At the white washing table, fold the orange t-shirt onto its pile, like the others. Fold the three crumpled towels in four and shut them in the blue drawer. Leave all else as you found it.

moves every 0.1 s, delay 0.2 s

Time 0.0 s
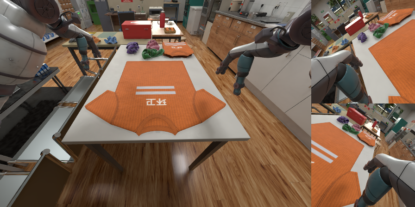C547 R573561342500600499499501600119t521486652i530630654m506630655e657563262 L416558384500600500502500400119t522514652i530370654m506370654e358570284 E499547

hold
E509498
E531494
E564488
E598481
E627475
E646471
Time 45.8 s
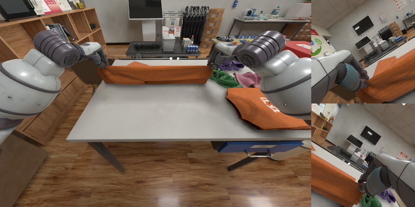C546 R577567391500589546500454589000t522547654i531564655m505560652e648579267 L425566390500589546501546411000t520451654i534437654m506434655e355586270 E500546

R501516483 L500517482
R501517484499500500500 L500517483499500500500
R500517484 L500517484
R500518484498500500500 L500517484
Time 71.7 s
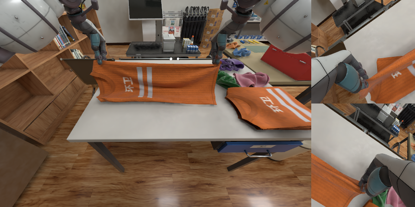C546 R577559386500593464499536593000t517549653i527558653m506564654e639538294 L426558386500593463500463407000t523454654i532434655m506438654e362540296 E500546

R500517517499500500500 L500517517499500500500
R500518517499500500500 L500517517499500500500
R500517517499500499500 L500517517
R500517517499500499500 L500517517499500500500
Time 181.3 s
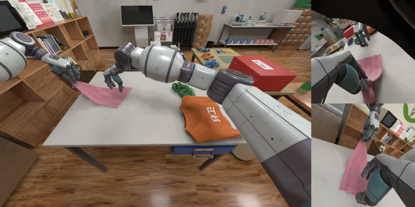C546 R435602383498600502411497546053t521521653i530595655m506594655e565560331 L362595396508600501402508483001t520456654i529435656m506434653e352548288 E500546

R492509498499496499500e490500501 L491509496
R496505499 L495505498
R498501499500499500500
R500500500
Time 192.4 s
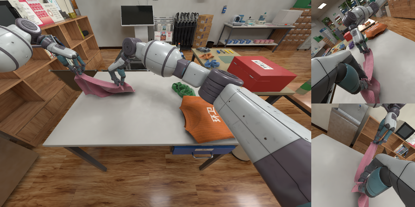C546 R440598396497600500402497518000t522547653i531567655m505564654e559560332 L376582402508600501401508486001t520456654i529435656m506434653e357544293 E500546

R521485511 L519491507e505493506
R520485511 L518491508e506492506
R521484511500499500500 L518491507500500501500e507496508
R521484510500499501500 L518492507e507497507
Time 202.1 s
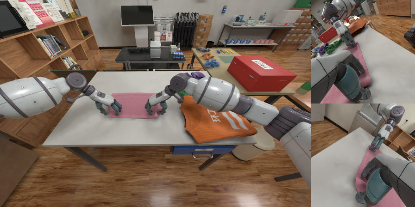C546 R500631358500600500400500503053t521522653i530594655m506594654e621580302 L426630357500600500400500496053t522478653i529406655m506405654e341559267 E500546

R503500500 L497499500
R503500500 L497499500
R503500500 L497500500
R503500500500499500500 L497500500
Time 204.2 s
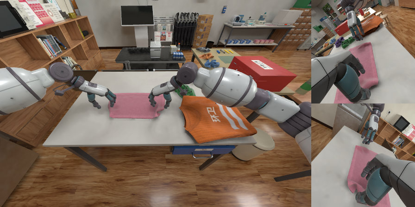C546 R505614360499600500405500530052t521522653i530594655m506594654e628573300 L421613360500600500405500469053t522478653i529406655m506405654e336553260 E500546

R501490508500514500500 L499490508500486500500
R501491508501514500500 L499491509501486500500
R501492509501514500500e498494503 L499493509501486500500
R500494508500514500500e498495503 L499494508500485500500
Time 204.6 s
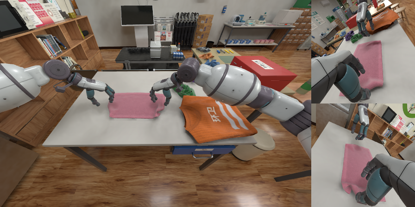C546 R505609363499600499413500549052t521522653i530594655m506594654e629571300 L421608362500600500413500450053t522478653i529406655m506405654e335550258 E500546

R500494509500514500500e497496504 L499495508500485500500
R500497508500515500500 L499496508500486500500
R501498508500515500500 L500498508501486500500
R500498508500514499500 L500498508501486500500
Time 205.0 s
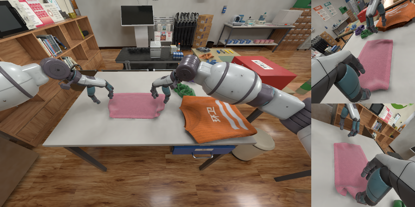C546 R506607367499600499424500565052t521522653i530594655m506594654e628569301 L420606366500600500425500433053t522478653i529406655m506405654e335548258 E500546

R500499508501514499500 L500500508500486500500
R499500508501514500500 L500500508500486500500
R500502507500514500500 L500501508500485500500
R500502507500514500500 L500501507501485501500
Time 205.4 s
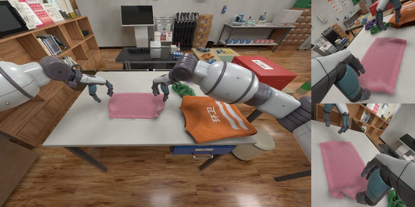C546 R506606370500600499439500579052t521522653i530594655m506594654e625570303 L420605369501600500440500420053t522478653i529406655m506405654e335548258 E500546

R500501508500515499500 L500501507501486501500
R500502508501515499500 L501502508500486500500e503499507
R500502508501514500500 L501503508500486500500
R499504508500514500500 L500504508500486500500
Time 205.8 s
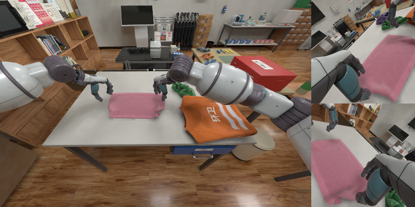C546 R506606373499600499457500590052t521522653i530594655m506594654e622572305 L420605372500600500458501409053t522478653i529406655m506405654e336549260 E500546

R499504509500514500500e488501508 L500504508500486501500
R499505508500514499500 L500505509500485501500
R499505508500514499500 L501505509501486500500
R499507507500513500500 L501506507501487500500
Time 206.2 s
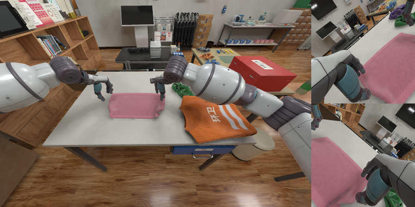C546 R506608376499600499476500597052t521522653i530594655m506594654e618573307 L420607376501600500477500403053t522478653i529406655m506405654e337550263 E500546

R500506507501511500500 L501505506500489501500
R500504505501509499500 L502505505500492501500
R500503503500506499500 L501504504500494500500
R499502501500503500500
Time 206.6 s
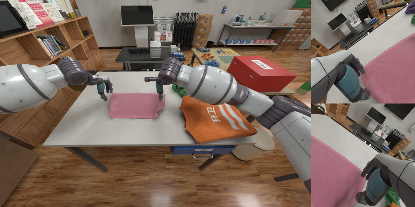C546 R505610379499600500494500600052t521522653i530594655m506594654e614575310 L420609379501600500495500400053t522478653i529406655m506405654e340552267 E500546

hold
R500500500
hold
hold
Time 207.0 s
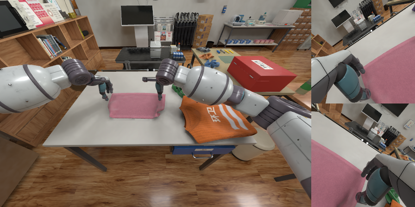C546 R505611380499600500500500600052t521522653i530594655m506594654e612576311 L421610380501600500501500400053t522478653i529406655m506405654e341553269 E500546

hold
R500503500 L500503501
R501507500500501500500 L499507501
R503512501 L498513502
R503516502500501499500 L497516503
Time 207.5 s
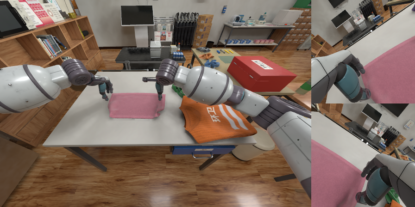C546 R505612380499600500500500600052t521522653i530594655m506594654e612576310 L421610380501600500500500400053t522478653i529406655m506405654e341553269 E500546

R503520501500502499500e501505498 L497520503500500501500e501503502
R502522501 L498522502
R503522501500502500500 L498523502
R502523500 L498523501
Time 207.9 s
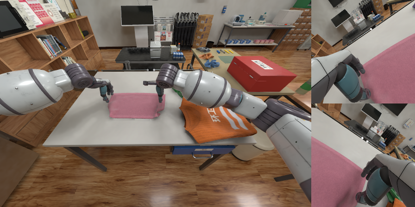C546 R506618381500600500501500600052t521522653i530594655m506594654e612578309 L419616381500600500500500400053t522478653i529406655m506405654e341554269 E500546

R501522500 L498522501
R500519500 L499519501
R500514500 L500514500
R500510500 L500510500
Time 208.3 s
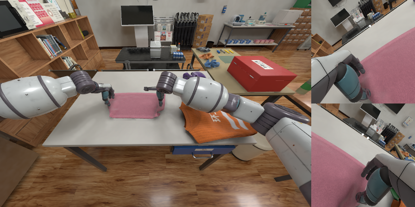C546 R507627381500600500503500600052t521522653i530594655m506594654e612582308 L419625381500600500500500400053t522478653i529406655m506405654e342557269 E500546

R500505500 L499505500
hold
hold
hold
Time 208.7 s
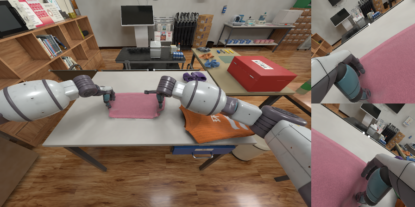C546 R507631381500600500503500600052t521522653i530594655m506594654e612585307 L419630382500600500500500400053t522478653i529406655m506405654e342559270 E500546

hold
R500502500 L500501500
R500503500 L500503500
R500504500 L500504500
R500503500 L500504500
R500504500 L500503500
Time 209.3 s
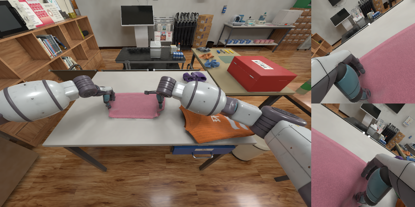C546 R507632381500600500503500600052t521522653i530594655m506594654e612585306 L418630382500600500500500400053t522478653i529406655m506405654e342559269 E500546

R500504500 L500504500
R500504500
R500504500
R500504500
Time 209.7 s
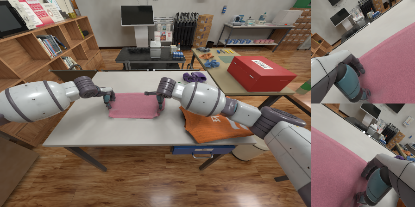C546 R507633381500600500503500600052t521522653i530594655m506594654e612586306 L418631382500600500500500400053t521478653i529406655m506405654e342560270 E500546

R500504500 L500503500
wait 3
Rt500504500i500496500m500497500 Lt500497500i500504500m500503500
Rt500506500i500494500m500495500 L500504500t500495500i500506500m500505500
hold
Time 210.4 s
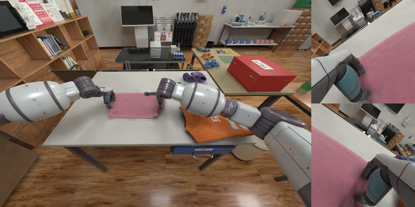C546 R507633381500600500503500600052t521522653i530594655m506594654e612586306 L419632382500600500500500400052t521478653i529406655m506405654e342560270 E500546

R500504500t500505500i500494500m500495500 L500503501i500506500m500505500
Rt500504500i500494500m500495500 Lt500496500i500506500m500505500
Rt500504500i500494500 Lt500496500i500506500m500505500
Rt500505500i500493500m500496501 Lt500496500i500506500m500505500
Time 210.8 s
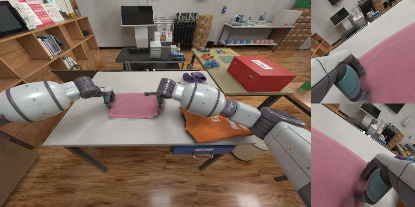C546 R507633381500600500503500600043t521526653i530589655m506589654e612586306 L419632382500600500500500400044t521475653i529412655m506410654e342560270 E500546

Rt500505500i500493500m500496501 Lt501495500i500506500m500505500
Rt500505500i500493500m500495500 Lt501495500i501506500m500505500
Rt500505500i500493500m500494500 L499504501t501494500i501507500m500505500
Rt500505500i500492500m500494500 Lt500494500i500507500m500505500
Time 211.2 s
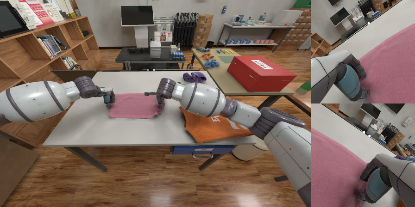C546 R507633381500600500503500600033t521530654i529583655m506584655e612586306 L419632382500600500500500400035t521474653i529419655m506417654e342560270 E500546

Rt500505500i500492499m500495500 Lt500494500i500507500m500505500
Rt500506500i500492499m500494500 Lt500493499i500507499m500505500
Rt500506500i500492499m500495500 L500503501t500493499i500507499m500505500
Rt500506500m500495500 Lt500493500i500507500m500505500
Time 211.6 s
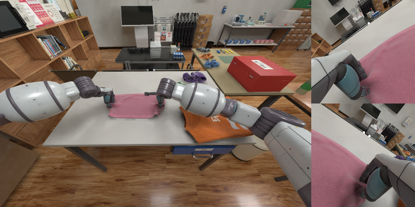C546 R507633381500600500503500600020t521535654i529574655m506577655e612586306 L418632382500600500500500400025t521470654i530427655m506423654e342560270 E500546

Rt500507500i500494500m500495500 L500504501i500505500m500505500
Rt500508499i500493500m500495500 Lt501495500i500506500m500505500
Rt500506499i500493499m500495500 Lt501498500i500506499m500505500
Rt500503499i500493498m500494499 Lm500505500
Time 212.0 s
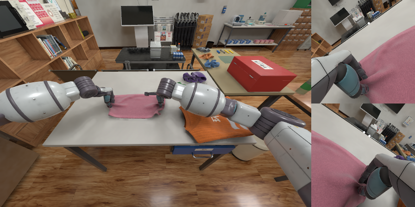C546 R507633381500600500503500600010t521540654i530568655m506572655e612586306 L419632382500600500500500400013t521465654i530434655m506429654e342560270 E500546

Ri500497499m500494499 L500503501m500505500
Rt500510497i500493497m500497498 L500504500m500505500
Rt501521494i499487495m500495497 L500504500t501494499m500500499
Rt503530489i499481492m500492495 Lt502484496i499507497m500502498
